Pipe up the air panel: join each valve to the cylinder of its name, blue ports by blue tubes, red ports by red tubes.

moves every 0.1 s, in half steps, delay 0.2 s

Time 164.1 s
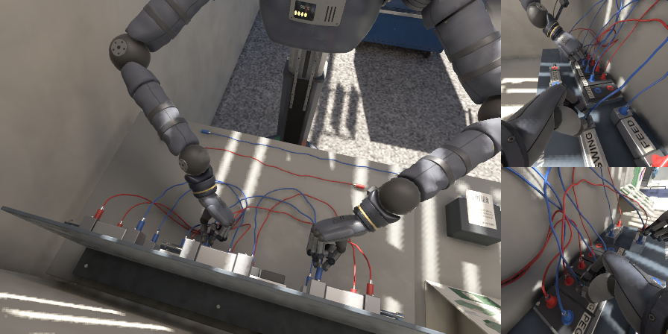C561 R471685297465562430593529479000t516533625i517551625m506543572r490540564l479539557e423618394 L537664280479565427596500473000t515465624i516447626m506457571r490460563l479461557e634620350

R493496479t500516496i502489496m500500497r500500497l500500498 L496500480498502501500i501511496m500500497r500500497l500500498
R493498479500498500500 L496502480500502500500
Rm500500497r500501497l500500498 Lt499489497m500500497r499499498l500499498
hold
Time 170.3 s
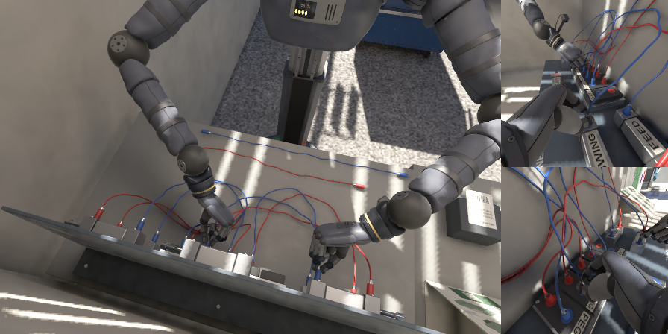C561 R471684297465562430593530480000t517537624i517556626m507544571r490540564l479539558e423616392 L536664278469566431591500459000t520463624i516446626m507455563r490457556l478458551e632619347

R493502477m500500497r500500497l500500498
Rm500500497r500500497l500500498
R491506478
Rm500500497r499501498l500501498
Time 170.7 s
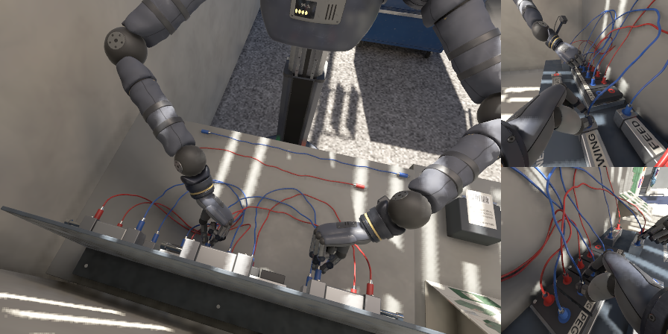C561 R471683296468563430594530483000t518538624i516556626m507544568r491540560l479540555e422614391 L536664278469566431591500459000t520463624i516446626m507455563r490457556l478458551e632619347

hold
hold
R489510472m500501498r500501499l500501499
R485514467500498500500
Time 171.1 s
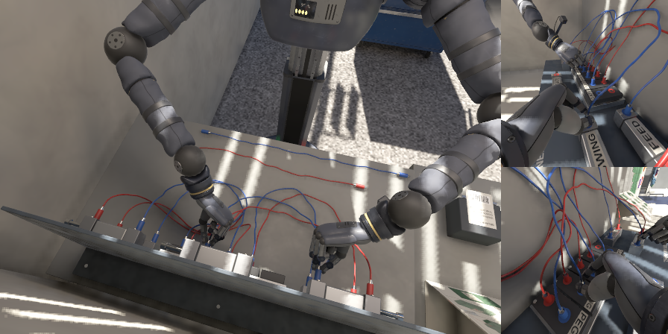C561 R471683296468564430594530483000t518538624i516556626m507544564r490541557l479541552e422614390 L536664278469566431591500459000t520463624i516446626m507455563r490457556l478458551e632619347

R484510463502494499500
R480502458502490499500r500502499
R479500454502490499500
R476498451500492500500e510464472
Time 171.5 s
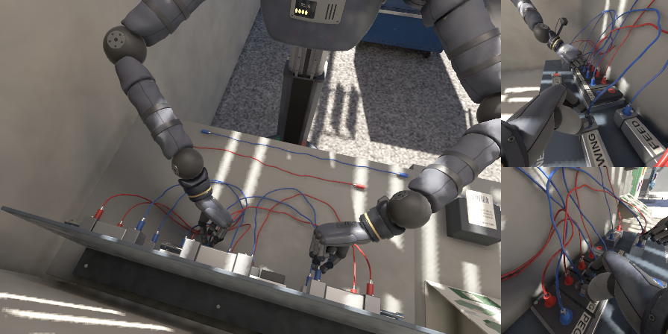C561 R470685296471565430595529488000t520538624i517556626m507545563r490542556l478542551e423610388 L536664278469566431591500459000t520463624i516446626m507455563r490457556l478458551e631619347

R478496450e509472476
Re507488487
hold
hold
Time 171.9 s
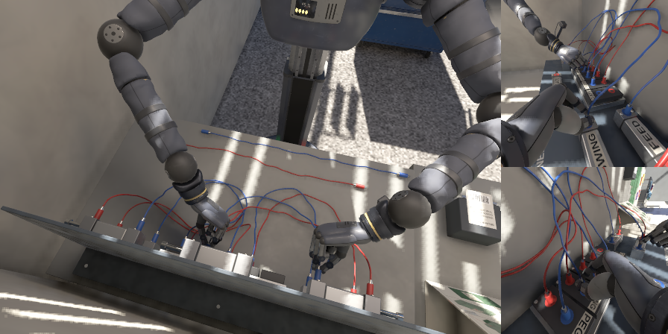C561 R470685295474567430595529493000t522541623i517560627m507545562r490543556l478542551e424606385 L536664278469565431591500459000t520463624i516446626m507455563r490457556l478458551e631619347

hold
R481494452
R481492452
R479490452
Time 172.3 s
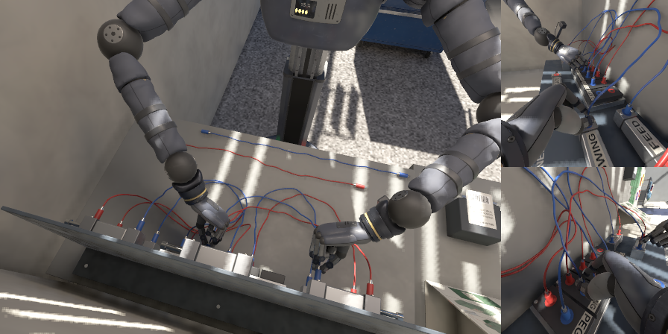C561 R470685295475567431595529494000t522542623i517560627m507545562r490543556l478542551e424606385 L536664278469565431591500459000t520463624i516446626m507455563r490457556l478458551e631619347

hold
R479490452
hold
R479490452
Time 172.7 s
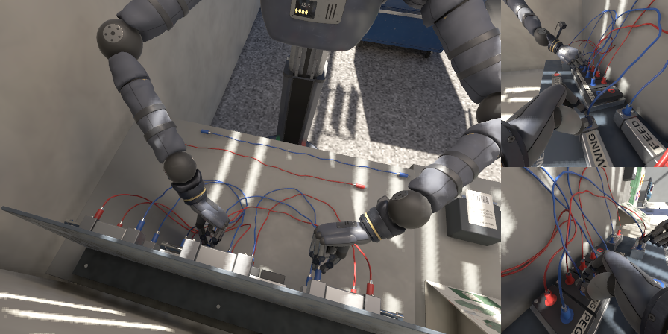C561 R469685295475568431595529494000t522543623i517561627m507545562r490543556l478542551e423605385 L536664278469566431591500459000t520463624i516446626m507455563r490457556l478458551e631619347

hold
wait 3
R476490451
R476488451494502500500
R474488450
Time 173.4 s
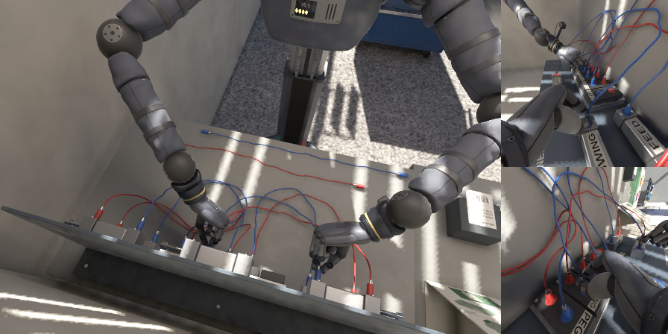C561 R469685295475568431595529494000t522543623i517562627m507545562r490543556l478542551e423605385 L536664278469566431591500459000t520463624i516446626m507455563r490457556l478458551e631619347

R474486450
R474486450
R474486450492502500500
hold
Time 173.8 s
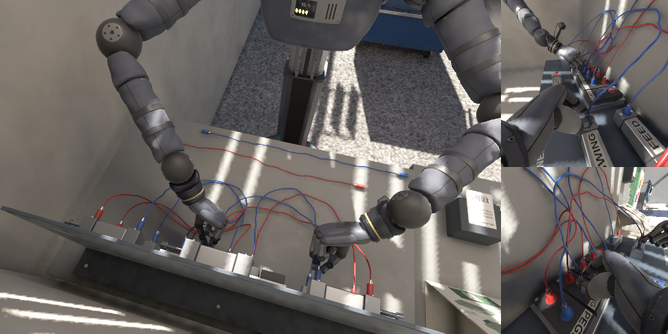C561 R468684295476568431596529496000t522544622i517565628m507545562r490543556l478542551e423605385 L536664278469566431591501459000t520463624i516446626m507455563r490457556l478458551e631619347

R488508476500502500500
hold
hold
hold
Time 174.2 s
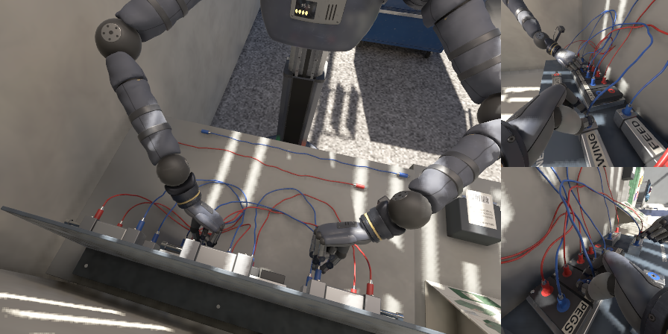C561 R467682292476566429596529495000t518541623i516560627m507545562r490543556l478542551e423605385 L536664278469566431591501459000t520463624i516446626m507455563r490457556l478458551e632619347

hold
hold
hold
R493506485500500500500t498504498i501488496m500500501r500500501
R498508492502500499500t497497500i500495498m500499505r500498503l501499503
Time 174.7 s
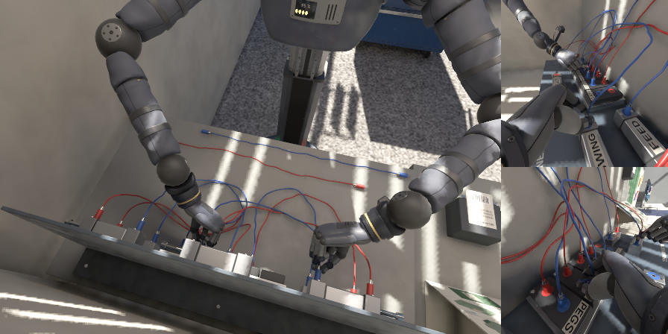C561 R467682292476566429596529494000t518541623i516560627m507545562r490543556l478542551e423605385 L536664278469566431591501459000t520463624i516446626m507455563r490457556l478458551e632619347

R498508492502500499500t497491501i499503499m500498509r500499505l501497505
Rt498490501i499506499m500499506r500498505l500498504
Rt499491501i499507500
R497508490500502500500t500496500i500505500m499500502r500500502l500500502
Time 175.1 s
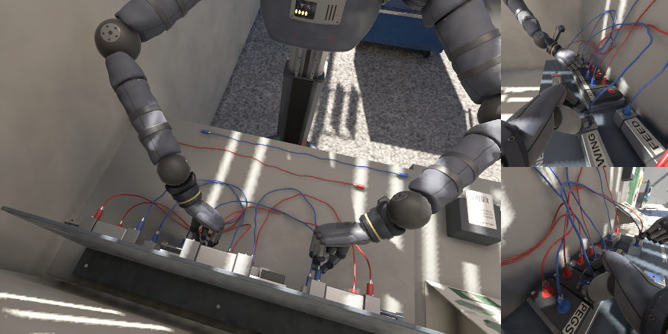C561 R467682292476566429596529495000t516536624i516559625m507544567r490541559l479540554e423605385 L536664278469566431591501459000t520463624i516446626m507455563r490457556l478458551e632619347

R503512497498508501500i500502500r500500502
R512516505498514501500i500499500m500500502r500500502
R518518509496518501500i500499500m500500502r500500502l500500502
R516520512494522502500m500500502r500500502
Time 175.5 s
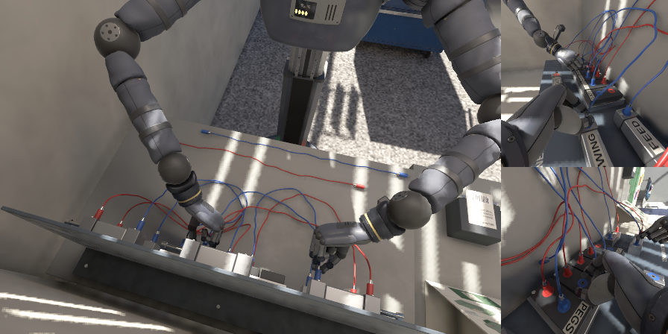C561 R467683293474565429595529492011t515529624i515566625m506543571r490541563l478539557e423604385 L536664278469566431591501459000t520463624i516446626m507455563r490457556l478458551e632619347

R511516507494520502500m500500502
Rr500500501l501500501
hold
R498506488500500500500
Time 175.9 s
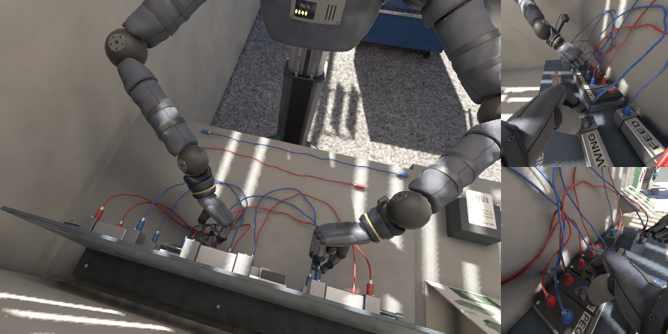C561 R471685297463562431593530477010t515529624i515565625m506543574r490541565l478539559e423616392 L536664278469566431591501459000t520463624i516446626m507455563r490457556l478458551e632619347

hold
R497508490
hold
hold
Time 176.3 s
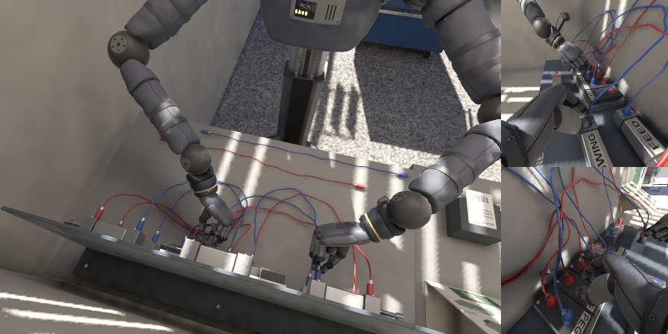C561 R471684297463561431593530476010t515529624i515565625m506543574r490541566l479539560e423617392 L536664278469566431591501459000t520463624i516446626m507455563r490457556l478458551e632619347

hold
L501502489498498501500t496493498i502511497r500500501
L504500511500500500500t496499499i501502499m500501505r500500503l501501503
L501502516t496506500i499493499m500502508r500502508l501502507
R501496504 L503498518t497507500i499489499m500500506r500501506l500502505
